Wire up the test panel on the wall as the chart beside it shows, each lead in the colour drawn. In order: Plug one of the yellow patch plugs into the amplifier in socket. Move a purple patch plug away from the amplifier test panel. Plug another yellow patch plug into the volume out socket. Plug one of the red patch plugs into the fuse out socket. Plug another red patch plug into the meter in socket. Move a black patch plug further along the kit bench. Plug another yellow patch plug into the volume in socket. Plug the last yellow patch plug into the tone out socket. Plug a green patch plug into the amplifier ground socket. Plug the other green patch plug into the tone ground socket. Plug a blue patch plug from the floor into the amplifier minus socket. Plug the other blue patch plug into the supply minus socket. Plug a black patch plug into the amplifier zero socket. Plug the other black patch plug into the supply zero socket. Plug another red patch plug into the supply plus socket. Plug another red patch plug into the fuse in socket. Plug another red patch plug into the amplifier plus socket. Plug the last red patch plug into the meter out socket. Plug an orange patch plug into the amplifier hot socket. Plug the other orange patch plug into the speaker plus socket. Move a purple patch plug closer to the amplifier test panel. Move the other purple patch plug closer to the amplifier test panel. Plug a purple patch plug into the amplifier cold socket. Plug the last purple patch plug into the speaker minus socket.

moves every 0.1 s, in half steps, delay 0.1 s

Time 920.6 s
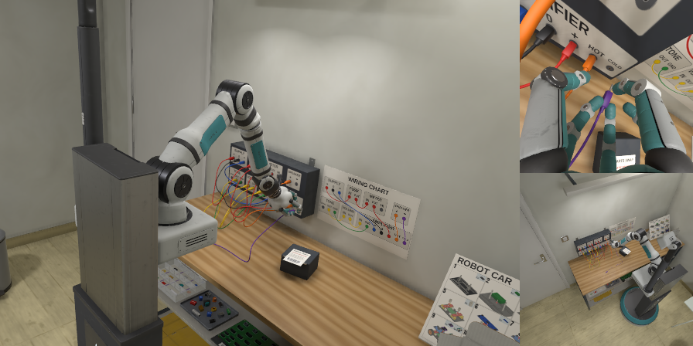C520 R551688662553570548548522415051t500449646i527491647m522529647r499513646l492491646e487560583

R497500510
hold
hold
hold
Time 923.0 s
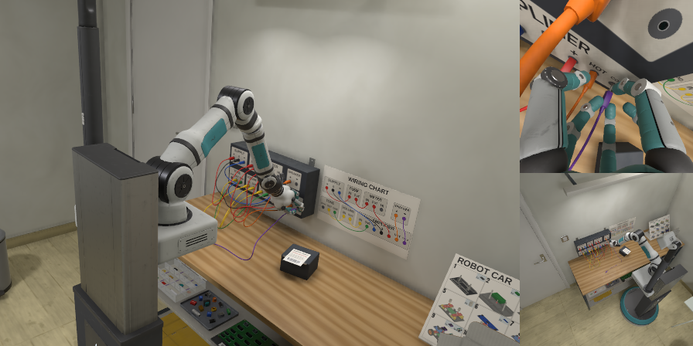C520 R554689667552571547548522415051t500449646i527491647m522529647r499513646l492491646e488563585

R503496501
hold
hold
R501498497
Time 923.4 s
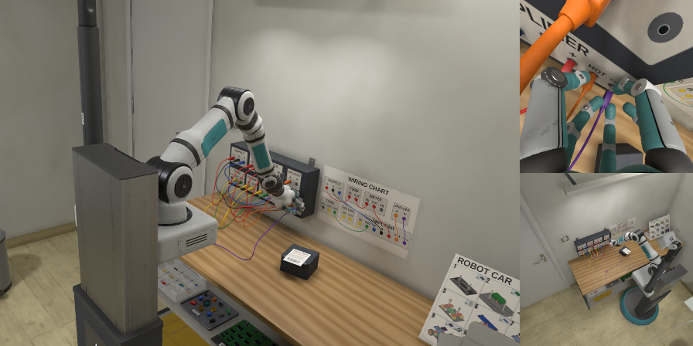C520 R555688668552571547548522415051t500449646i527491647m522529647r499513646l492491646e488563585

hold
R501498497501500497500
R500498496507500491500
R499500496514500486500
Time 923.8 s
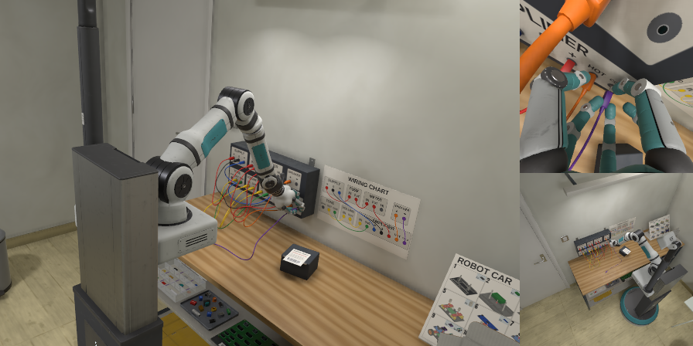C520 R555688668553570548548522415051t500449646i527491647m522529647r499513647l492491646e488564585

R499500496517500483500
R499498496517500483500
R502496499511500489500
R505496502505500496500
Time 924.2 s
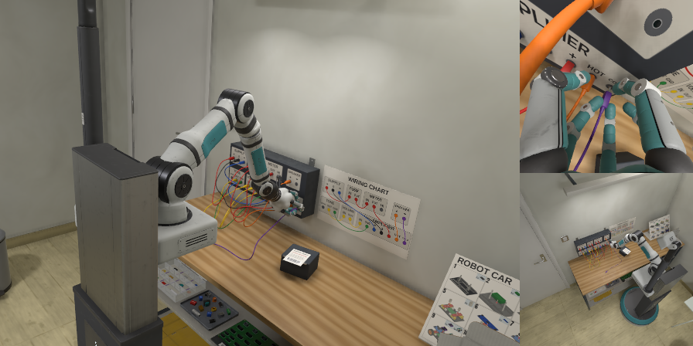C520 R555688668561557555551526418051t500449646i527491647m522529647r499513647l492491646e488566587

R506496504
R508496503
R507496502
hold
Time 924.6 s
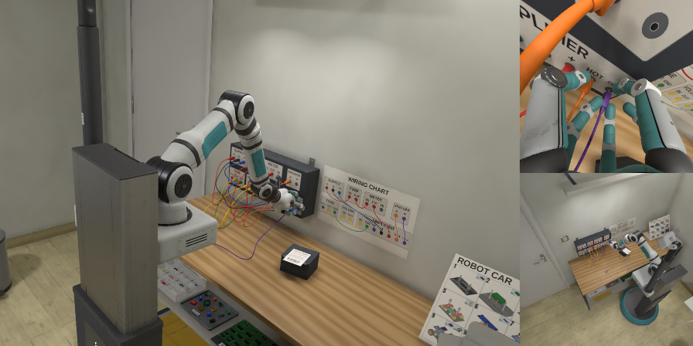C520 R556688669561556556551526418051t500449646i527491647m522529647r498513647l491491646e489567587

hold
Rt500523500i494502500m492490500r494509500l490497500
Rt500523501
R502498499t500524500m492490500r494509500l490496500
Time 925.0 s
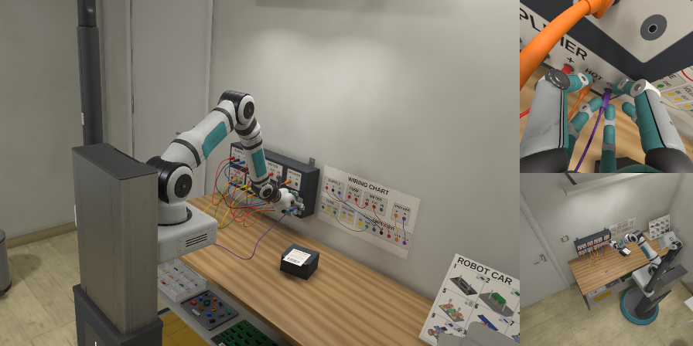C520 R556688669561556556551526418039t500465647i524492647m517523647r495518646l486490646e489567587

Rt500513499r494507500l489497500
Rr496500501l495501501
Rr496497500l498504501
Rr498496500
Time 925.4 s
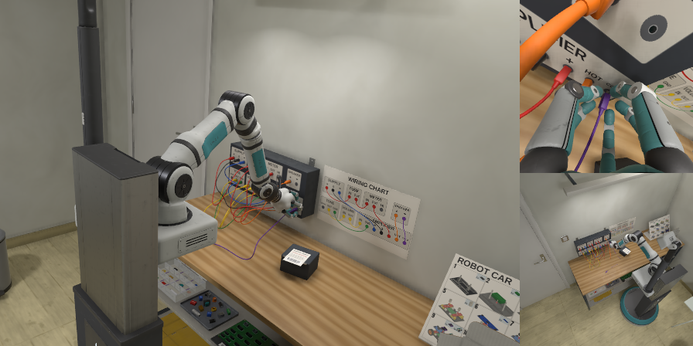C520 R556688669561556556551526418030t500478646i521493647m513518647r489521647l478490647e489567587

Rr498497500l501503500
Rr499498500
hold
hold
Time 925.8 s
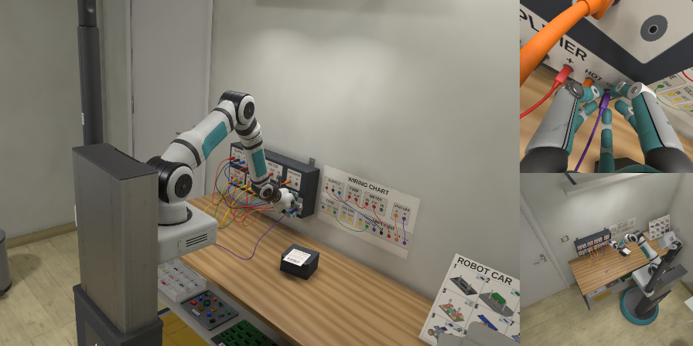C520 R556688669561556556551526418029t500478646i521493647m513518647r487519647l478492647e489567587

hold
hold
R498500494504500494500
R495502491510498488500
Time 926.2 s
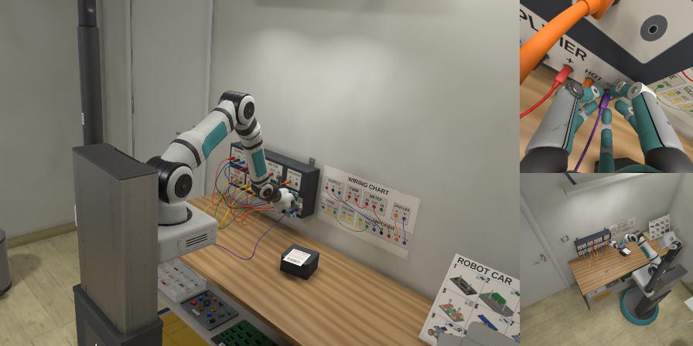C520 R556688669562554557551526418029t500478646i521493647m513518647r487518647l478492647e489567587

R495506491518498480500
R498508494523498476500
R498510494524496474500
R496510495524496474500l500501500
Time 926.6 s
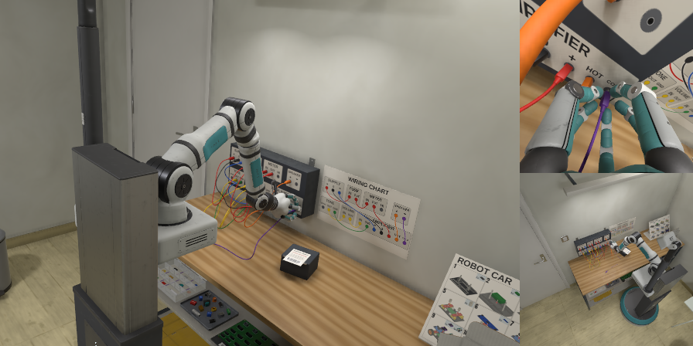C520 R555690668568534565558529424028t500478646i521493647m513518647r487518647l478492647e490576591

R498508494519498478500
R499504496515498484500
R499500496509498490500
hold
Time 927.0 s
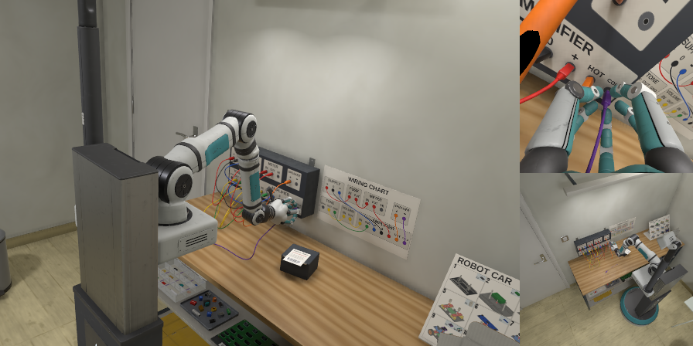C520 R555691668570517569563530429028t500478646i521493647m513518647r487518647l478493647e492584593

hold
hold
hold
hold
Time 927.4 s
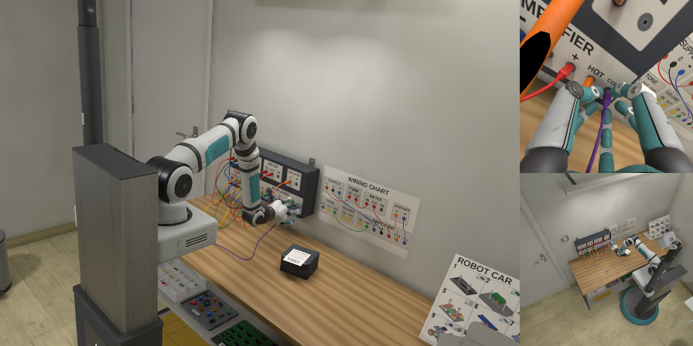C520 R555691668570517569563530429028t500478646i521493647m513518647r487518647l478493647e492584593

Rt500502500i497501500m498497500r502497500l503501500
Rt500504500i495501500m497496500r503495500l505501500
Rm497496500r503495500
Rt500504501i495502500m497495500r504495500l505502500
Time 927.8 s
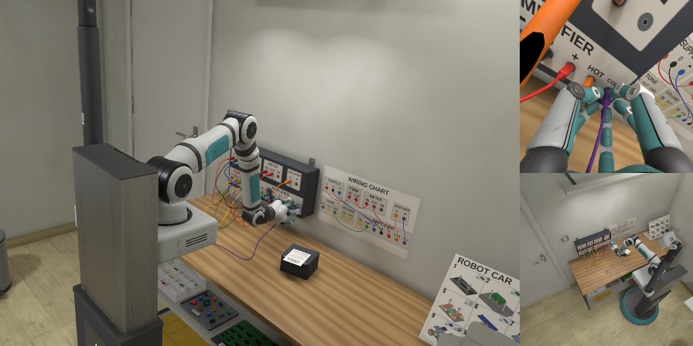C520 R555691668570517569563530429021t500481646i518494647m511515647r489515647l482494647e492584593

Rt500504501i495502500m497495500r504495500l505502500
Rt500505500i495502500m497495500r504495500l505502500
Rt500506499i494502499m496495499r501498499l506502499
Rt500506499i494502499m496495499l506502499
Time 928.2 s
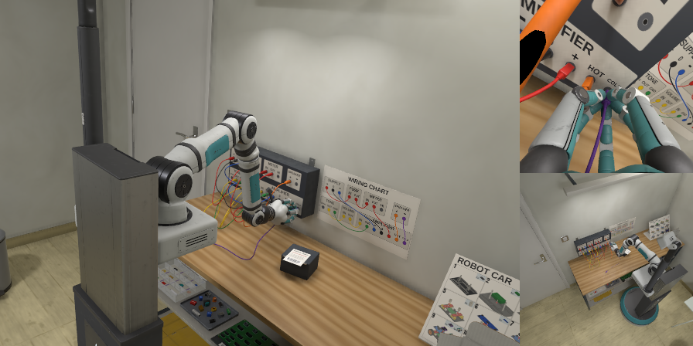C520 R555691668570517569563530429011t500486647i513496647m508510647r492511648l486496647e492584593

Rt500504498i494502497m496495497r505493496l506502497
Rt500515490i479507485m487481484r516479484l521506485
Rt500525481i466510470m479470469r523468469l534510470
Rt500529476i461512462m477467462r525466461l538512463
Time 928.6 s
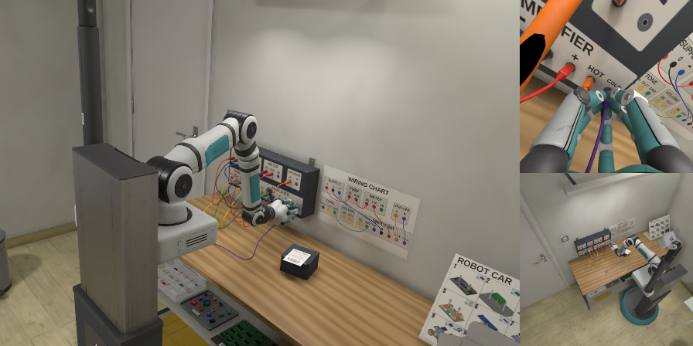C520 R555690668570517569563530429007t500488646i512497647m506509646r493509647l489497646e492584593

Rt500529477i462512463m478468463r525467462l537511465
Rt500528478i462511464m478468464r525467463l536511466
hold
hold
R505498502
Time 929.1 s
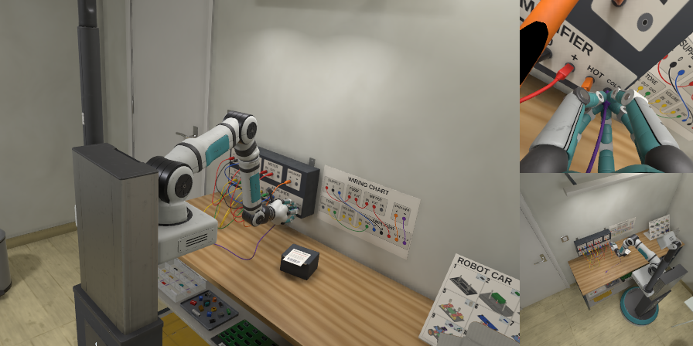C520 R555690668570517569563530429006t500488646i511497646m505509646r493509647l490497646e492584593

R512498510
R518498514
R520498518
R519498516
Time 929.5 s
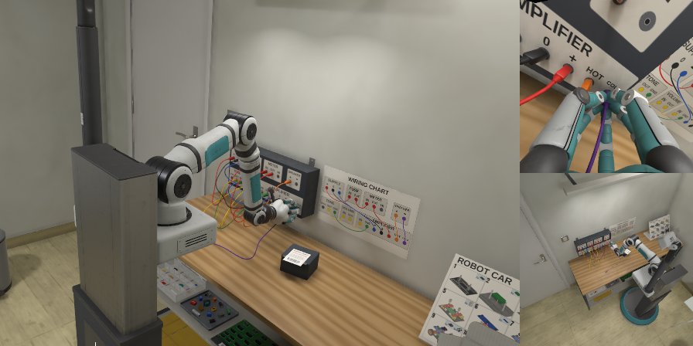C520 R557691669570517569563530429006t500489645i511498646m505509646r493509647l489498645e492586593

R520496518
R520496518
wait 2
R515496511
R508496505
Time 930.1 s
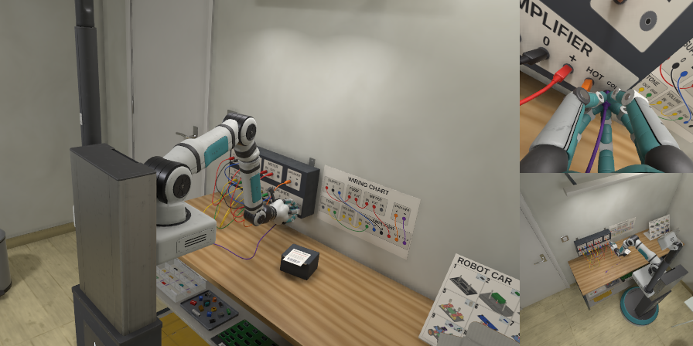C520 R557691669570517569563530429006t500489645i511498646m505509646r492509647l489498645e493586593

R502496499
R498496494
R498496494
hold
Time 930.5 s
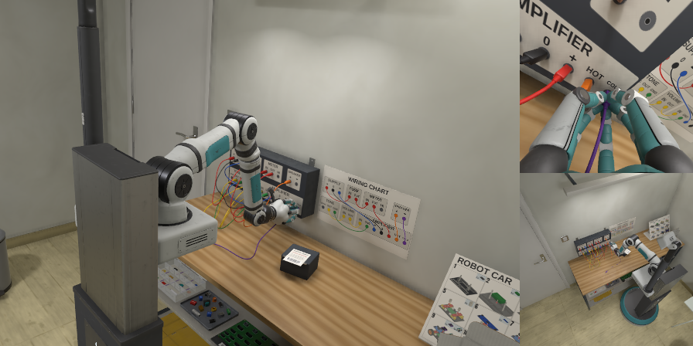C520 R556691669570517569563530429006t500488645i511498646m505509646r493509647l489497645e493585593

hold
hold
R499498496t500522485i470509476m483474475r520473474l529509476
R499498498t500508495i488503493m493490493r508490493l511503493
Rt500499500i499500500m499500500r500500501l499500500
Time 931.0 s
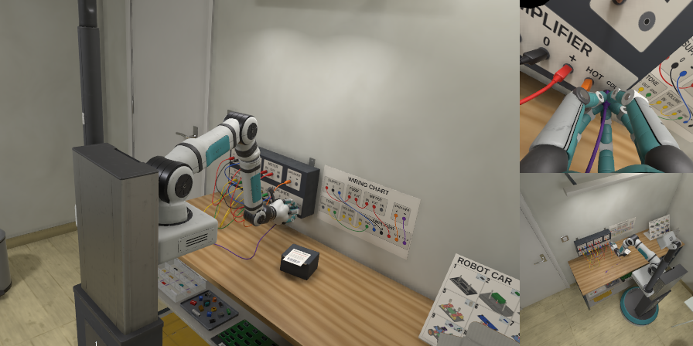C520 R556691669570517569563530429007t500488646i511498646m505509646r493509647l489497646e492585593

R499498496i500500499m500501500r500501500
R489498489t500500499i500500499m500500499r500500499
R479498478t500500499i500500499m500500499r500500499l500500499
R465496464t500498499i502499499m501501499r499501499l498499499
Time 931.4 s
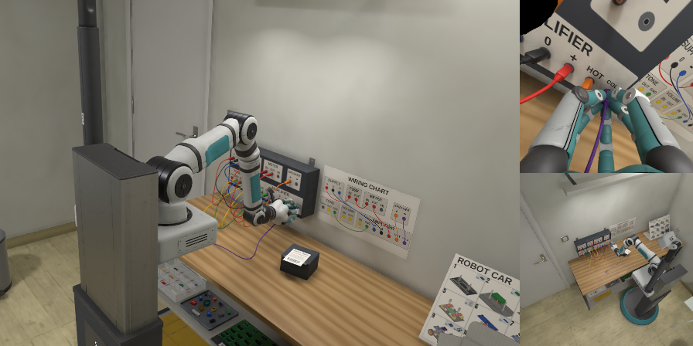C520 R555691668570517569563530429011t500486646i514497646m506511647r491511648l487497646e492584593

R458494458498500501500t500493500i506498500m505506500r496506499l494498500
R458490456497500503500t500489501i510496500m508509500r494509499l490497500
R458484458496500506500t500488501i512495501m509511501r493511500l488496501
R460480457494500507500t500488501i512495501m509511501r493511501l487495501
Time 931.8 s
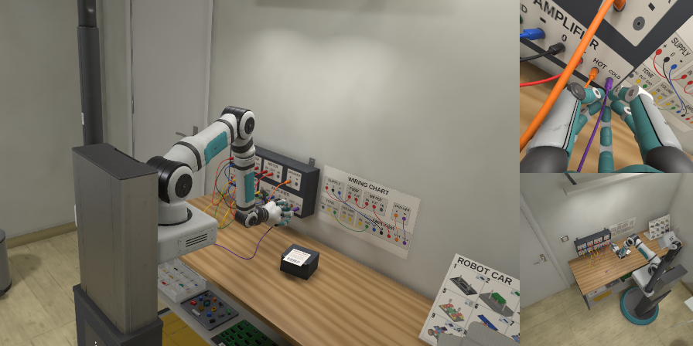C520 R546689659570520569563530428026t500478646i519494646m511516646r487516646l481495646e489577593

R460478457494500507500t500488501i512496501m508510501r493510501l488495501
R458480458494502507500t500488500i512496500m508510500r493510500l488496500
R459480460492502507500t500488500i512496500m508510500r493510500l488496500
R459480460492500507500t500489500i511496500m507509500r493509500l489496500
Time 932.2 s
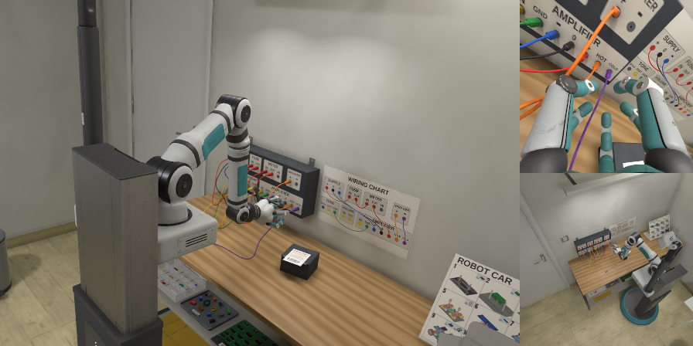C520 R537685650569527567561530426055t500463647i533489646m520528647r479528647l467489646e484567590

R461480459494500507500t500494500
R470484466496500506500
R481488477497500503500
R489492487499500503500
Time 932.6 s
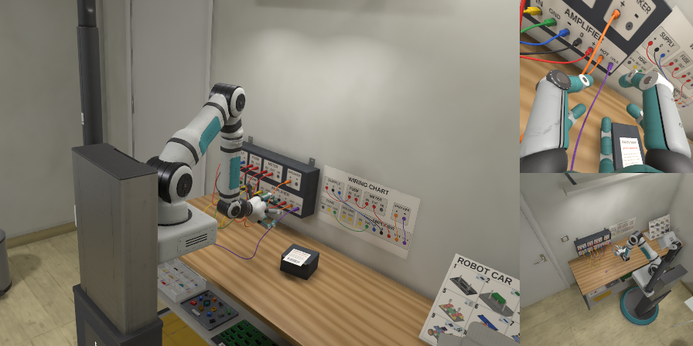C520 R529682642567533566559529425073t500455647i542486647m526536647r474536647l458486647e480560587

hold
hold
hold
R501498497
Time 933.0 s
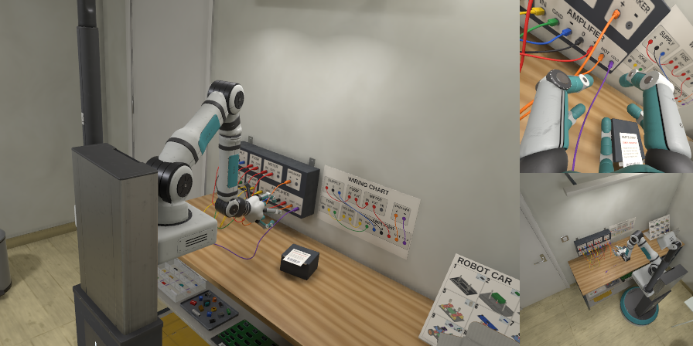C520 R528682641567534566559529425073t500455647i542486647m526536647r473536647l458486647e480559587

hold
hold
hold
R499490498
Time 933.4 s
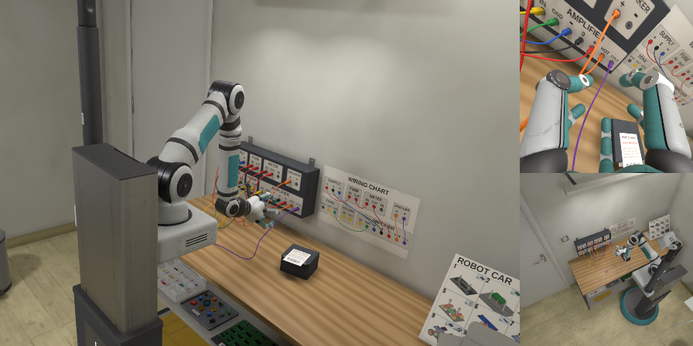C520 R528682641567534566559529425073t500455647i542486647m526536647r473536647l458486647e480559587

R499476498e497478499
R501460497e499462498
R501450497e499454496
R500454496e497456499
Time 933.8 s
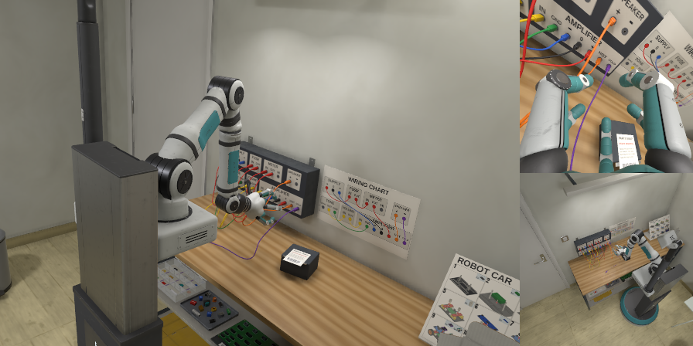C520 R528675642567534566559529425073t500455647i542486647m526536647r473536647l458486647e479552586

R499458496e498460501
R499466498e501466504
R499478498e503480507
hold
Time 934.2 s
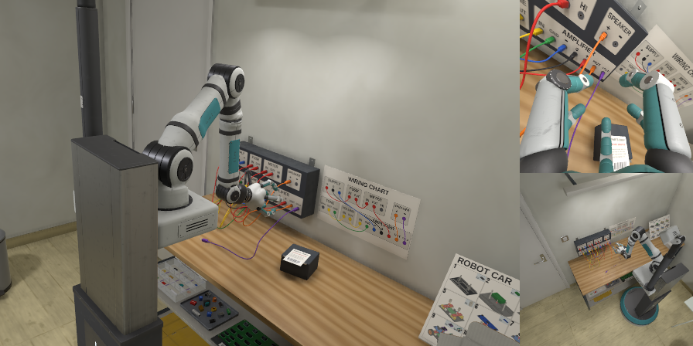C520 R528667642567534566559529425073t500455647i542486647m526536647r473536647l458486647e480544587

hold
hold
hold
R499498496500498500500m499499500r501499500
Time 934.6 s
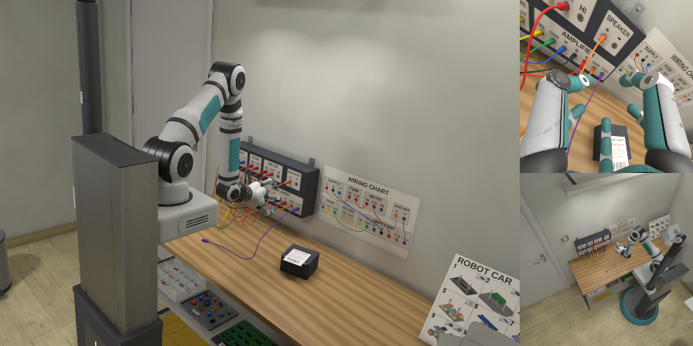C520 R528667642567534566559529425073t500455647i542486647m526536647r473536647l458486647e480544587

R488500492498490501500t500504500i496501500m497496500r503496500l503501500
R474502488496480501500t500507500i493502500m495494500r505494500l507503500
R459506483495466504500t500510500i490503500m494492500r506492500l510503500
R448510481493456505500t500511500i489504500m493491500r507491500l511504500
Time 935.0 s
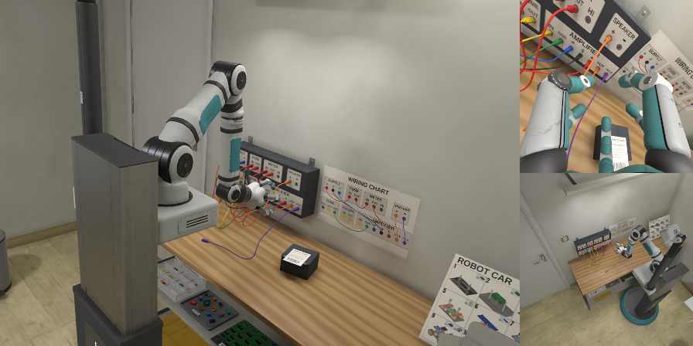C520 R524667641559536572567528431063t500460647i538487647m523532647r477532647l461487647e483543584

R439514480491448505500t500505500i495502500m497495500r504495500l505502500
R433516482491444505500t500505500i495502500m497496500r503496500l505502500
R434522484491442505500t500503499i495502498m497495498r503495498l505502498
R436526488489440504500t500512495i484505493m490486492r510486492l516505493
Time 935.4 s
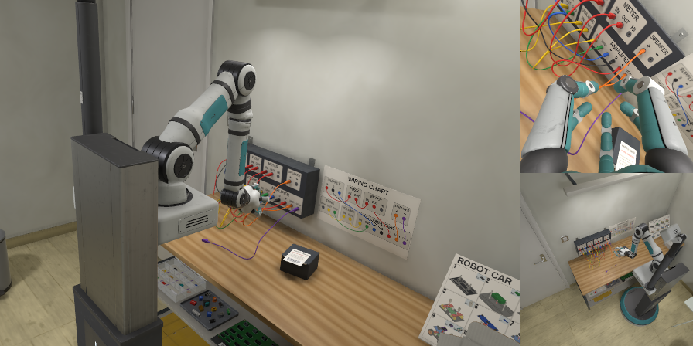C520 R509671637526543586588527460046t500469647i530490647m518525647r482525647l469490647e491543578

R440530493488438502500t500501500i498500500m500499500r501499500l502500500
R444536498490436502500t500504499i494502498m496495498r504495498l506502498
R447542501489436500500t500495503i507498504m505507504r495507504l494498504
R450546504489436498500i505499502
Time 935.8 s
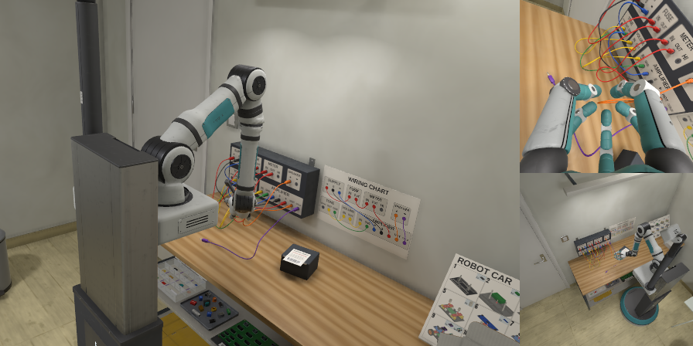C520 R495679637485550585596527501032t500474645i523492644m514519644r486519644l477493644e498547576

R456550508490436495500
R463554514490436495500
R467560519489438493500
R471564520490440491500
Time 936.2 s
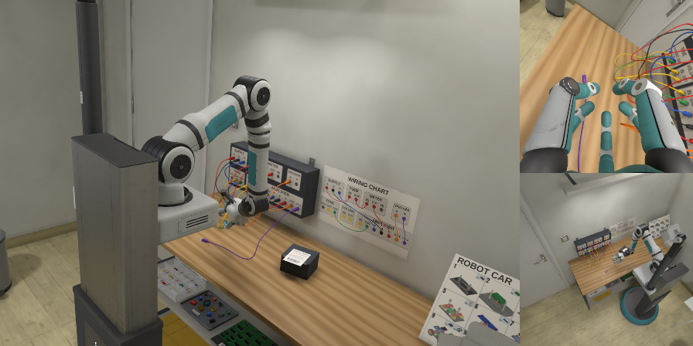C520 R484691639450558564586525544043t500471647i528491646m517524647r483524647l473491647e500558582

R477560517493448492500
R484554515495460493500
R490540508496476495500
R494524502499486496500
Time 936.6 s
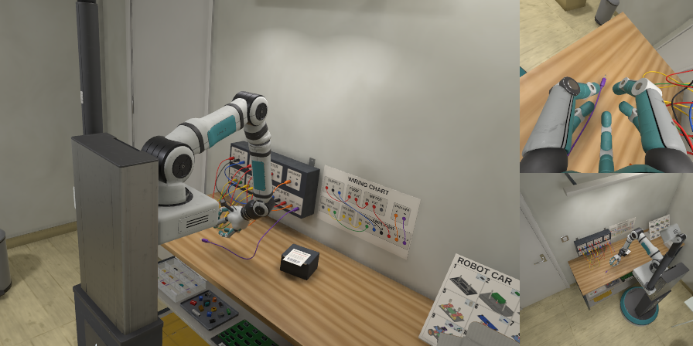C520 R479705642434564540567524570043t500471647i528491646m517524647r483524647l473491647e499570589

R497510499
R499502498
hold
hold
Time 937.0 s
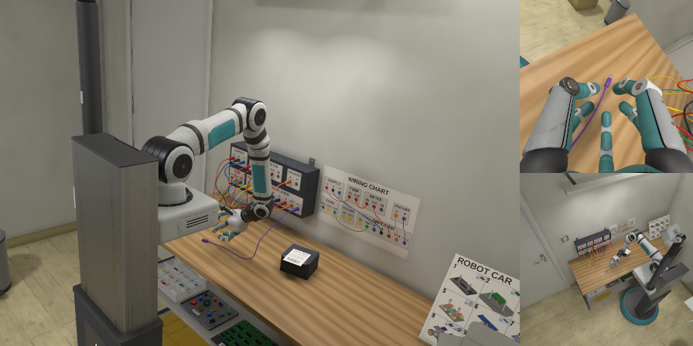C520 R479707643434565538564523573043t500471647i528491646m517524647r483524647l473491647e499572589

R489506506
R477516517
R466524528500498500500
R460530535
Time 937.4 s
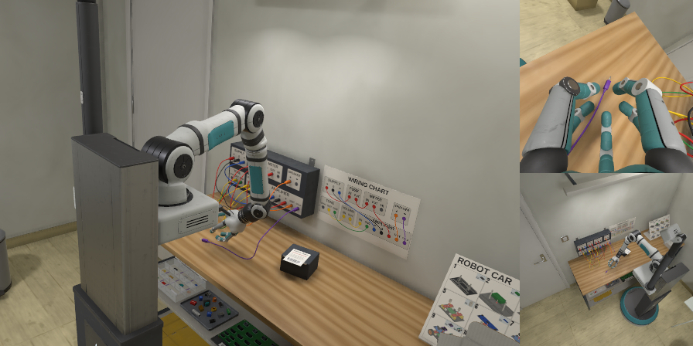C520 R474711647433565537564524573043t500471647i528491646m517524647r483524647l473491647e496575593

R454534537
R455534534501500502500
R463530527
R472528521
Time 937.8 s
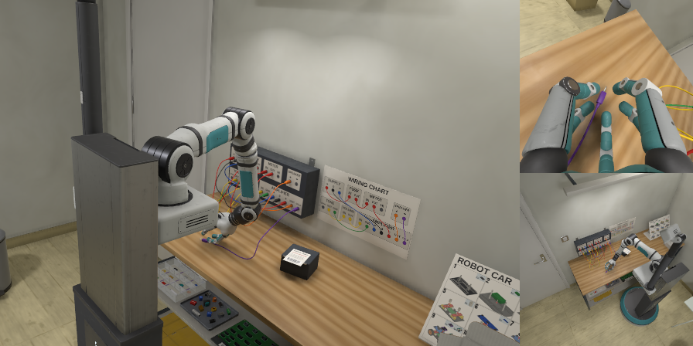C520 R465719655432564536563524574043t500471647i528491646m517524647r483524647l473491647e489584598

R483524511
R493522503
R497516499
R497510499
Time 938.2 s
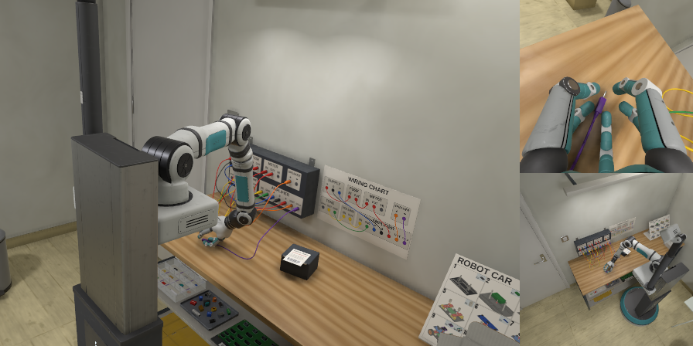C520 R462724656433564537563524574042t500471647i528491646m517524647r485523646l474490647e487589599

hold
Rl497501500
Rr496502501l496501500
Rr495503501l495502501
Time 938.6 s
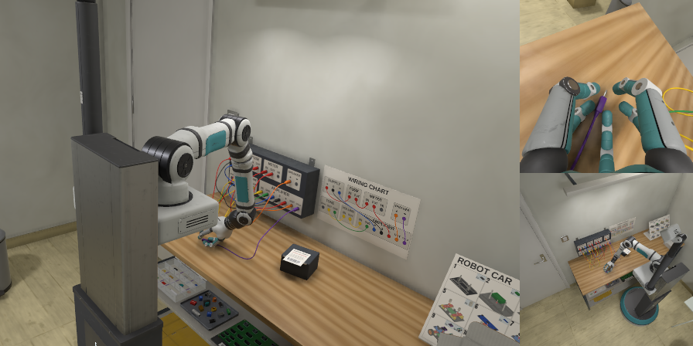C520 R462724657433565537564524573041t500470647i528491646m517524647r486522646l475490645e487589600

Rt500493500i507497500m504506500r504491501l509505501
Rr505490501l510506501
R497504497501498502500l509505500
Rl504504500
Rr500495500l503504500
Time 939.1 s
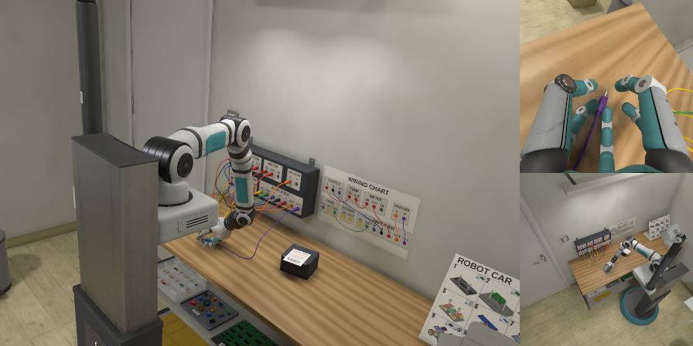C520 R462725657433565536563524574045t500464647i534489646m521529647r490516648l482492647e487590600

Rr500494500l504505500
Rl505505499
hold
hold
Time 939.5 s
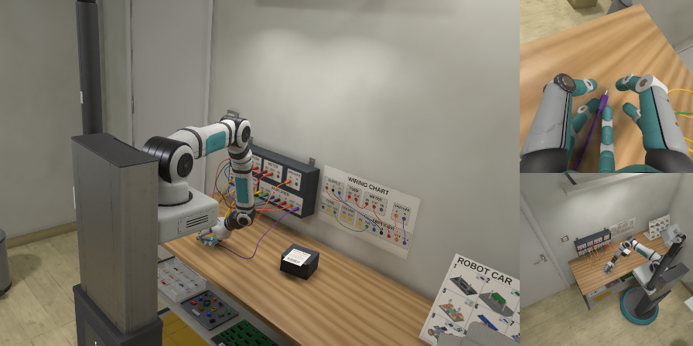C520 R462725657432564536563524574045t500464647i535488646m521530647r491515649l484493649e487590600

hold
Rr510483489l518508489
Rr511482488l520509488
Rr507483490l516509489
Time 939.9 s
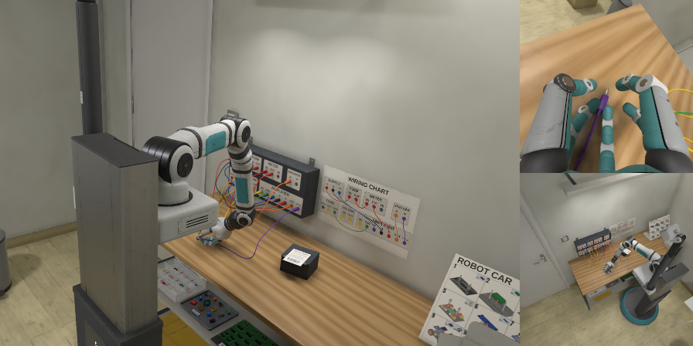C520 R462725657432564536563524574042t500464647i535488646m521530647r497513647l489491647e487590600

Rr498487495l507512494
hold
Rr496488496l504512496
hold
